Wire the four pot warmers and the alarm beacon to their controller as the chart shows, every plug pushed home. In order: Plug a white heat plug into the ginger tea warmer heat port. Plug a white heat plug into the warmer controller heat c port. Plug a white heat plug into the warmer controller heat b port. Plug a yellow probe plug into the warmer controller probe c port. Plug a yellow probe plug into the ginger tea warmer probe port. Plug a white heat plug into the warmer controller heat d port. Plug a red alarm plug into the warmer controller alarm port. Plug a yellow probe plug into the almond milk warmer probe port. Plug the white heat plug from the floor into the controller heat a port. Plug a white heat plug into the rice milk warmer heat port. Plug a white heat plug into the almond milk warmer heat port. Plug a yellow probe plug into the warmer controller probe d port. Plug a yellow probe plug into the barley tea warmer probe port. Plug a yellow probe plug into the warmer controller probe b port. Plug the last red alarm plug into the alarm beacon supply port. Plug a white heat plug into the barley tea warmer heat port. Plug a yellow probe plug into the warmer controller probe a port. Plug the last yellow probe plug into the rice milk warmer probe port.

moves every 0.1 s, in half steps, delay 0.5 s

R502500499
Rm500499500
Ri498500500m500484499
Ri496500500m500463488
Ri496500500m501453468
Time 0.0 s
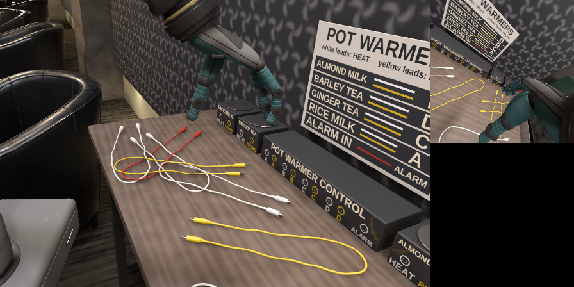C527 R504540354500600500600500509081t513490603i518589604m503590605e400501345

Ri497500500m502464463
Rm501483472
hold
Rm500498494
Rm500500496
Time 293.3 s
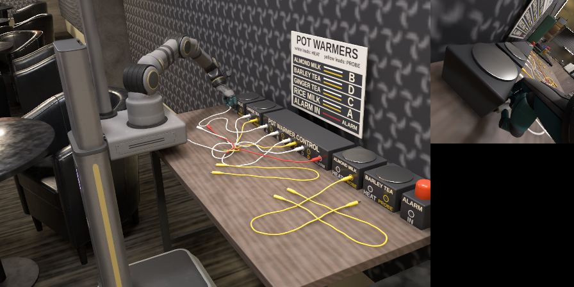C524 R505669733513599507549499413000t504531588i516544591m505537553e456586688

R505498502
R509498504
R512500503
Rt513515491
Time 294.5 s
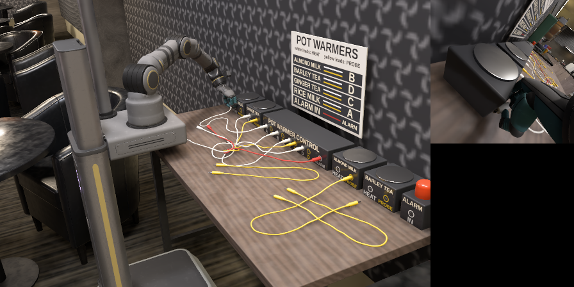C524 R506669733513599508549500413000t503531588i516544591m505537553e456587688

R473500472
R472498474
R476494480t509517490i503487491
R477494487
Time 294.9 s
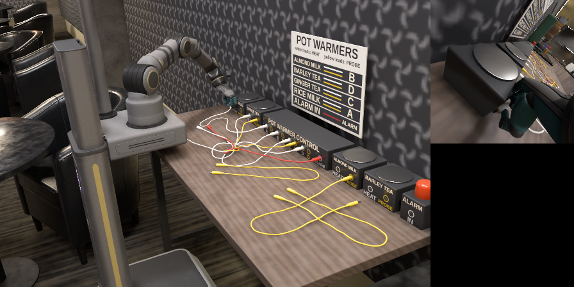C524 R505669733513599508549500413000t505530588i516544592m505537553e456586688

R479494488
R484498491
hold
Rt501516490i503485490
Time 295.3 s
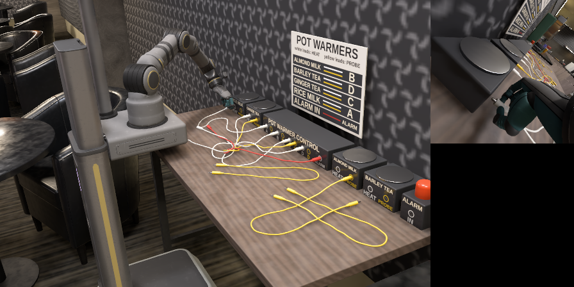C524 R501669729513599508549500413001t514529589i515547593m505537553e455579686

hold
hold
hold
Rt501516491i503484489
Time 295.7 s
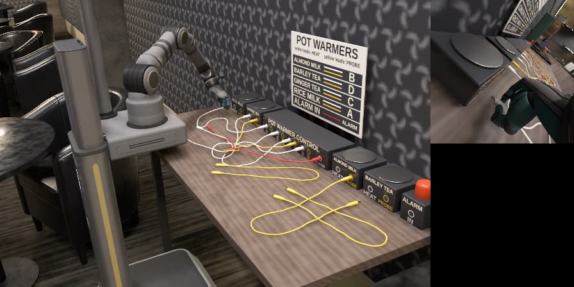C524 R497668727513599508549500413000t517529589i515547593m505537553e454577685

R488494492
R466486482499502502500
R441492471498506504500
R419514461495512506500
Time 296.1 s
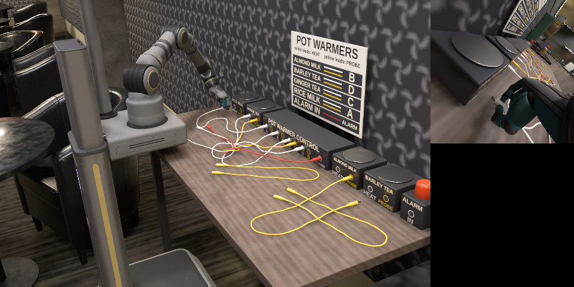C524 R497668727513599508549500413001t516529589i516548593m505537553e454577685

R425534462495514506500
R454542475496510505500t501516490
R482534487498506504500t500509496i502491495
R497520497t501500500i500499500
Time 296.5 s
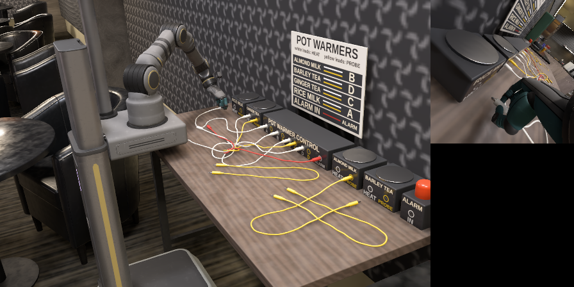C524 R492667725512599507548500412001t515529589i515547593m505537553e452573684

Rt501499500i500501500
R501500498t501498500i500501500
Rt500498499i500502499
Rt500498499i500502499
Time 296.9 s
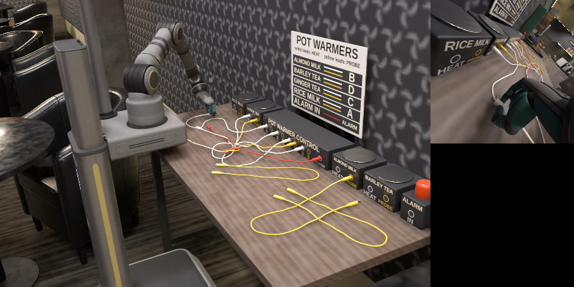C524 R482674720510599504542499409001t514529589i515547593m505537553e450573686

Rt499493500i498509498m500499503
Rt499493502i499507499m500500505
Rt499497501m500500505
Rt500501501i500501500m500500505
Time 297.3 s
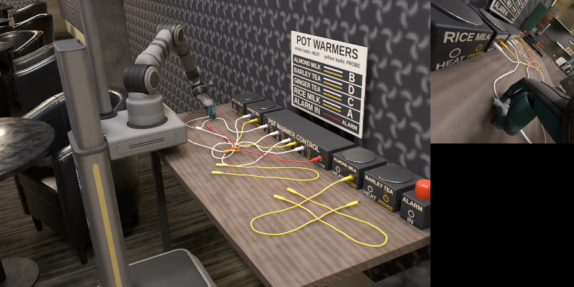C524 R481675720509599504541500409005t515526590i515550593m505537553e450574686

R501492498m500500505
R501478498t500502500i500499500
R493456490m500500502
R483434475
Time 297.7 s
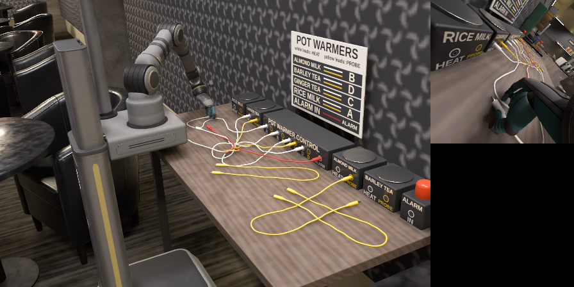C524 R481675720509599504541500409014t514520591i514557592m505537557e450574686

R479434469
R487458476
hold
hold
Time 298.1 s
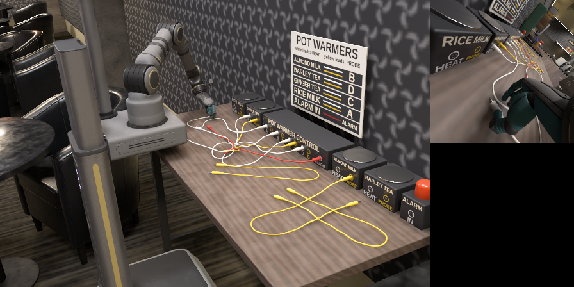C524 R481670719509599504542500409012t514522591i514556592m505537562e449571685

hold
hold
R503506508500504500500
R506514520500510500500
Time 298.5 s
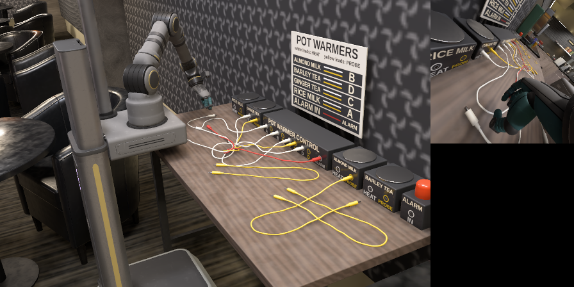C524 R478663715509599504542500409011t514522591i514556592m505537562e447563680

R508526530500522500500
R510532535502532501500
R510538531503532499500e521564527
R507538523503526499500
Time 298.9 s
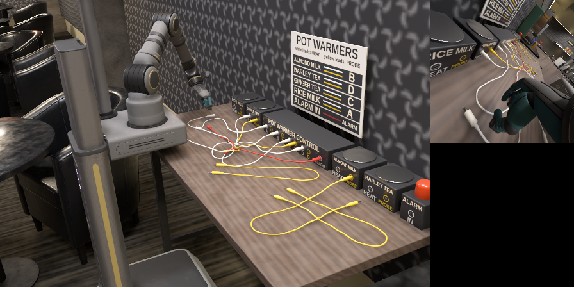C524 R478663716509599504541500409011t514522591i514556592m505537562e447564681

R504536511500516500500
R502530505
R500522500
R501514498
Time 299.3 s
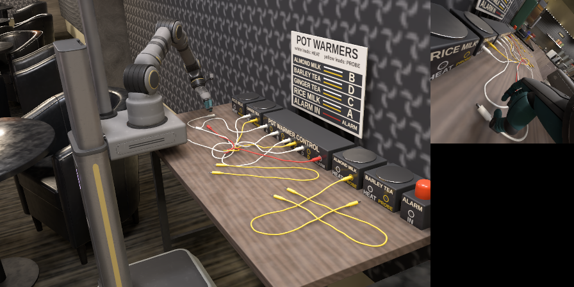C524 R480670723510599502523500403011t514522591i514556592m505537562e450574686

hold
hold
hold
Rt500504500i500495500
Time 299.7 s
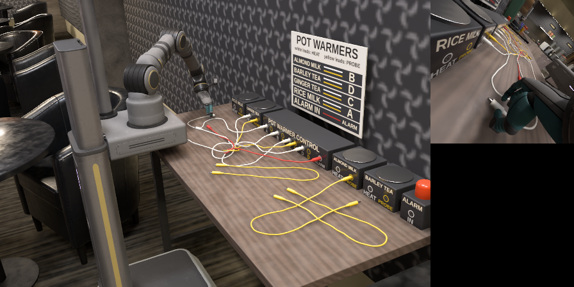C524 R480675724510599501518499402011t514522591i514556592m505537562e452581688

hold
Ri501495500
Rt500502500i501495500
Rt500502500i501495500
Rt500502500i500495500
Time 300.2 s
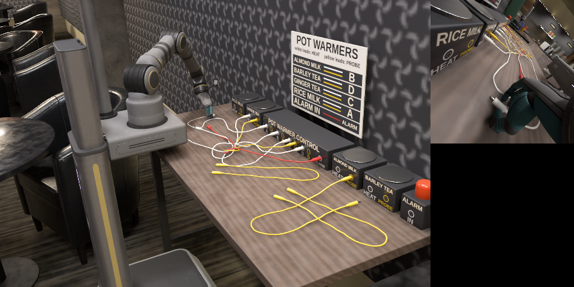C524 R480675724510599502518500402010t514523591i514555592m505537562e452581688

Rt500499499i500499499
Rt500501498i500497497m500500499
Rt501504497i501495496m500500497
Rt501505497
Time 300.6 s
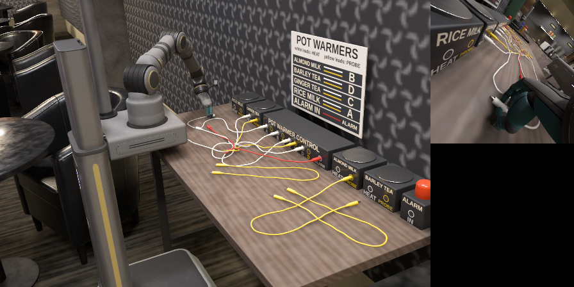C524 R480675724510599502518500402004t515527591i515549592m505537562e452581688

Rt501506498i501495498m500500497
Rm500500497
hold
Ri501495498m500500497
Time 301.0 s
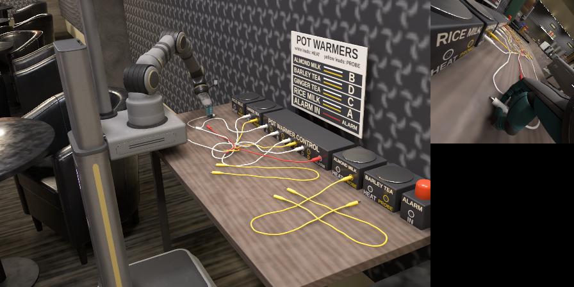C524 R480675724510599502518500402003t515527590i516547591m505537560e452581688

Rt500506498
hold
R501496498t501510495i501491495m500501498
R501488498t502516492i503486491
R501470498i503485491m500501498
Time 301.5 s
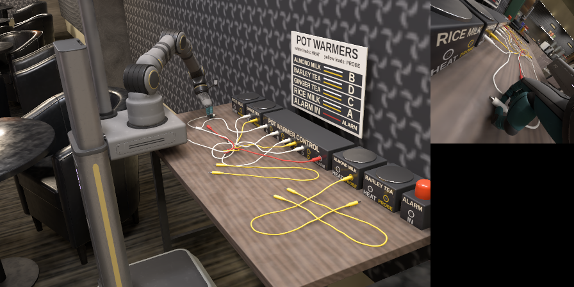C524 R480675724510599502518500402002t515527590i516547591m505537557e452581688

R501450498t502516492
R511440496500488500500i503484490
R525440494500468500500
R533460491500460500500
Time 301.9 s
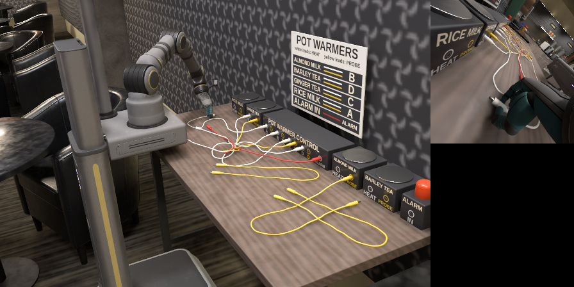C524 R480674724510599502518500402001t515528590i515547591m505538554e452581688

R528490491500466500500
R519510493500480500500
R509510495500490500500
hold
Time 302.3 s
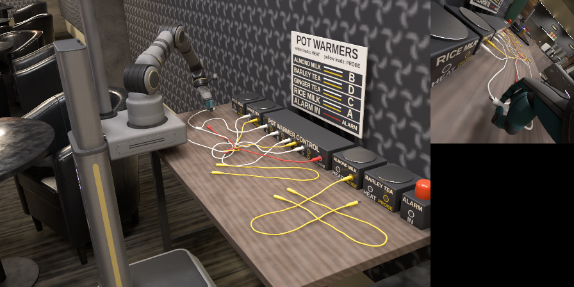C524 R482665723510599503526500403001t515528590i516547592m505538553e451573685

hold
hold
hold
R512504503
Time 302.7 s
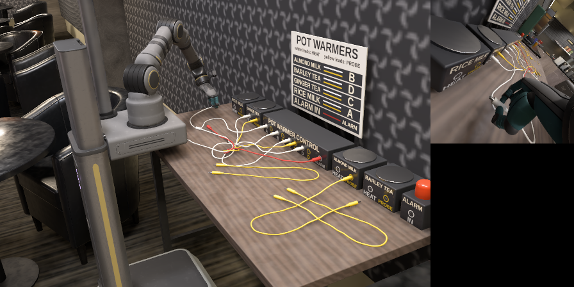C524 R486665722509599504542500409001t515528590i516547592m505538553e450570684

R523508508500502500500
R538514513500504500500
R544516515500506500500
R549516518500508500500
R548514520500510500500
R545510518502508501500
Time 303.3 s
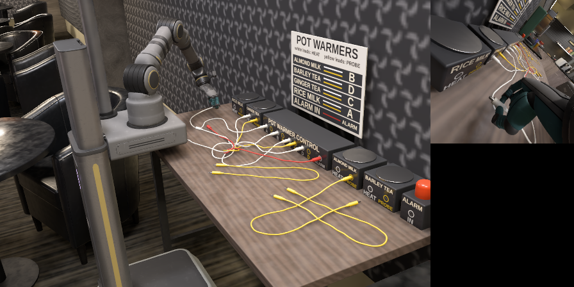C524 R488665723510599504541500409001t515528590i516547592m505538553e451572684

R535504514
R526500510
R519500506500500500500
R514500504
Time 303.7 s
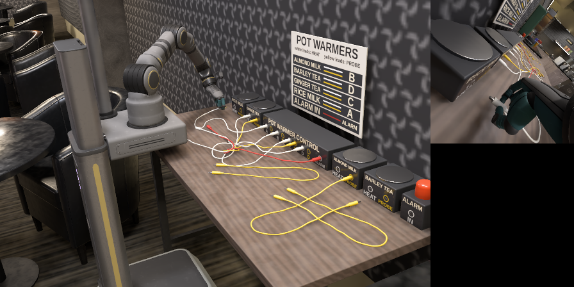C524 R495668726509599503538500407001t515528590i516547592m505538553e455581687

R508500501
R505498502
R505498502
R505498502
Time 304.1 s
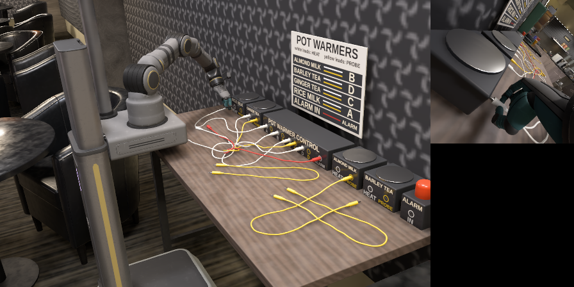C524 R501669729509600504535500406001t515528590i516547592m505538553e457587688

hold
hold
hold
R507498503
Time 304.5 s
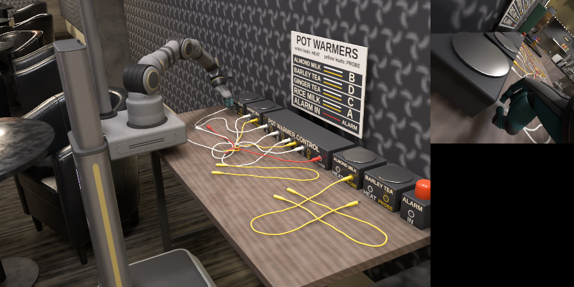C524 R502669729509600503535500406001t514529590i516547592m505538553e457588688

R511498505
R515500507
R516500507t504515492i503484489
R517498510
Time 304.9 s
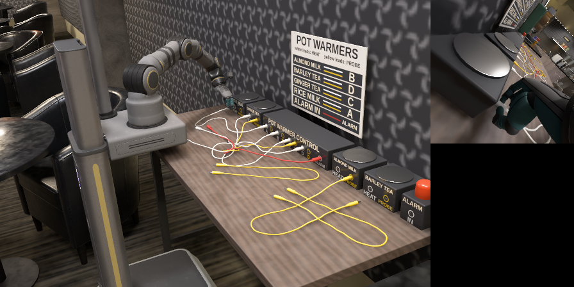C524 R502669730509600503535500406001t514529590i516547592m505538553e457588688

R517498510
R513500506
hold
hold
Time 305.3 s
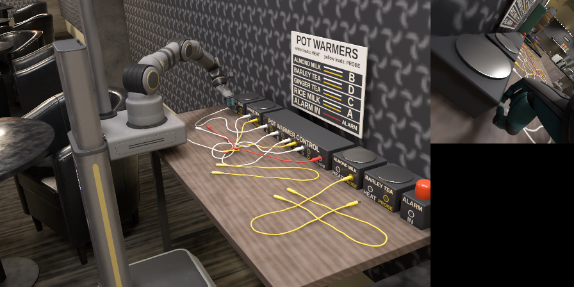C524 R503669730509600503535500406001t513529590i516547592m505538553e457591688

R504500502
R498500499t503512494i503487492
Rt501504498i501495498
R500500500t499500500i500501500
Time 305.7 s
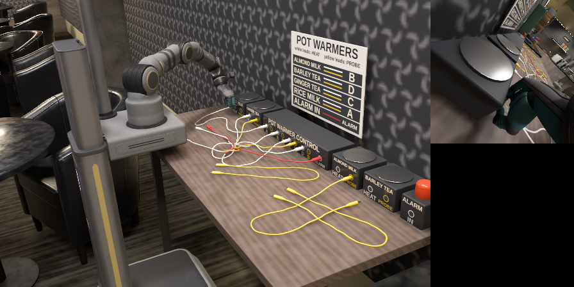C524 R504669731509600503535500406001t513529590i515547592m505538553e458592688

Rt499499500i500501500
Rt500498500i500501500
Rt500497500i500501499
Rt500494501i499506499m500500501
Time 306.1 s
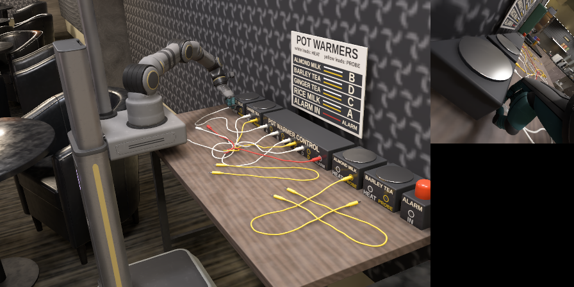C524 R504669731509599503535500406001t513529590i515547592m505538553e457591688

Rt501495501i499507499m500499504
Rt501498500m500498506
Rt502501500i500501500m500499506
R501496498m500500505
R499484497
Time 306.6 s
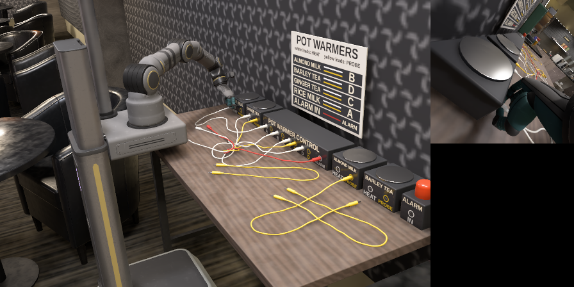C524 R504669731509600503535500406006t513526590i515550592m505538553e457591688

R497470497t500499500i500501500m500500502
R490456493
R484450491500498500500m500500501e498448486
R476456489500488500500
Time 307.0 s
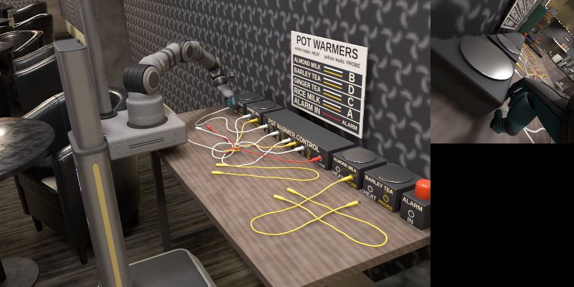C524 R504669731509600503535500406010t514523591i514556592m505536560e457591688

R470468489500474500500
R458476492500456500500
R446478493500442500500
R439480494500434500500
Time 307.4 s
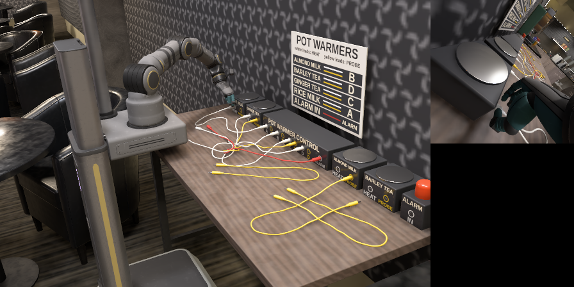C524 R503664730509600504535500406011t514523590i514556592m505536562e457584687

R440484497500432500500
R440490501499432502500
R441494504499432502500
R443496505500430500500
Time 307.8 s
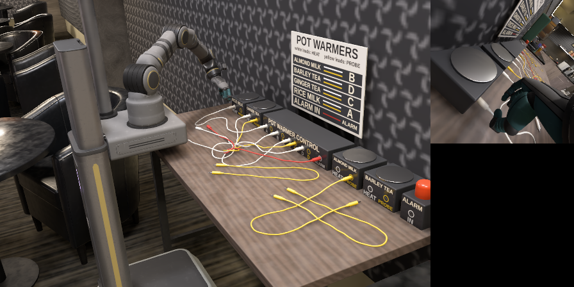C524 R496658729509599506553500415011t514523590i514557592m505537562e452570683

R445498506500430500500
R447500506500432500500
R448504509500432500500
R449506510500432500500e489478475
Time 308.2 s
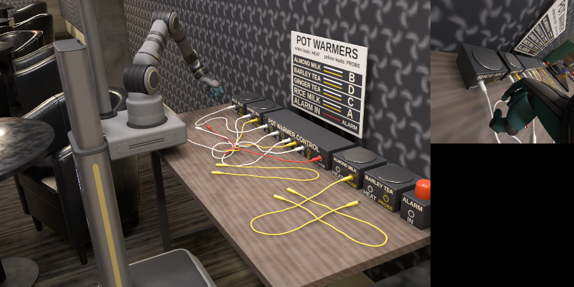C524 R485655729505599509584500446011t514523590i514557592m505537562e445558677

R452510509499430502500
R455514508501430503500
R457518507501432503500
R464522508502434501500
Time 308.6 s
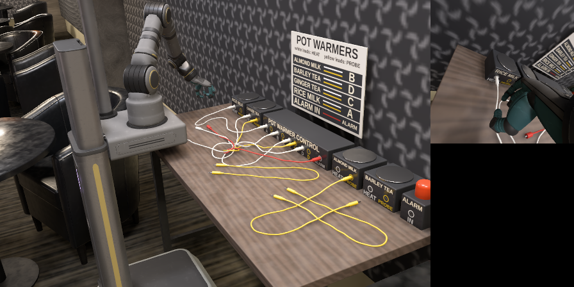C524 R473655731501599510600499493011t514523590i514557592m505537562e440552672

R471526506500438500500
R480526504500452500500
R491522500499468502500
R498512499501484503500
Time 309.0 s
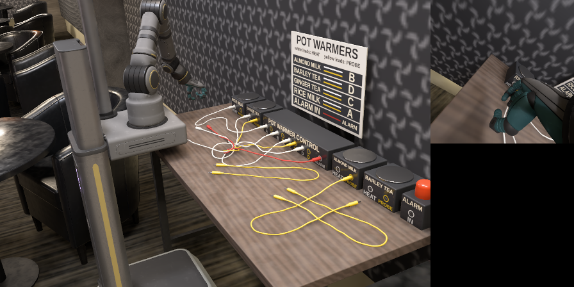C524 R464658733496599509593500538011t514523590i514557592m505537562e439549668

hold
hold
hold
hold
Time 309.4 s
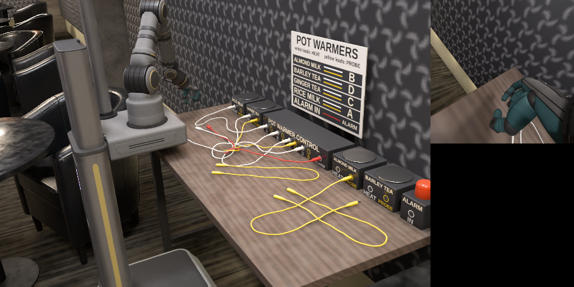C524 R459662734494600507577500564011t514523590i514557592m505537562e440550669

hold
hold
R503500499
hold
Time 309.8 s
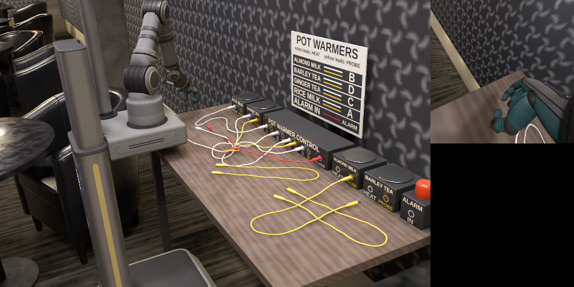C524 R459663734493599507574500567011t514523590i514557592m505537562e441550669

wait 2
B500497500
B499487500
B497472500
B495459500
B495449500
B494443500
B494440500
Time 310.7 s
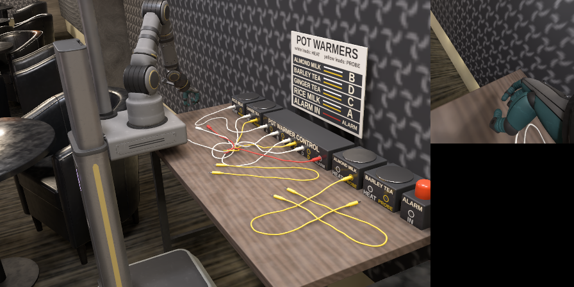C524 R460664732493599507574501567011t514523590i514557592m505537562e442550667

B494442500
B495447500
B495456500
B496469500
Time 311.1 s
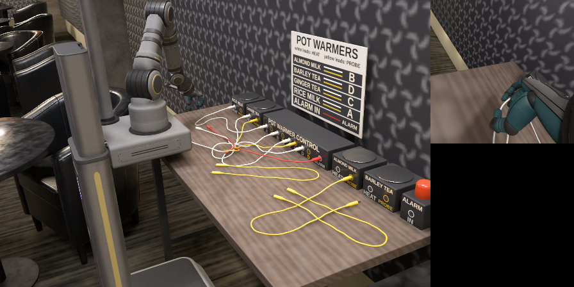C524 R468663709493599508574500567011t514523590i514557592m505537562e449550647

B498483500
hold
hold
hold
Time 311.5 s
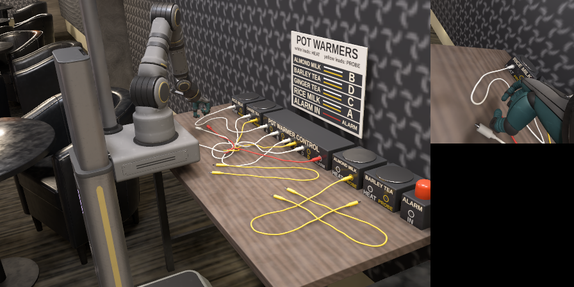C524 R474663688492599508574500567011t514523590i514557592m505537562e456550626

hold
hold
R489510500500496500500
R479524502500492500500
